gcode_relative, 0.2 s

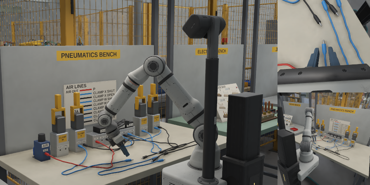R 426 192 48, -18 -47 -87, -94 34 1, 24. Base. Camera -955 1321 633, 74 -65 -15, -66 -75 0

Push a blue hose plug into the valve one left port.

G91 G1 X-1.7 Y-3.5 Z-18.6
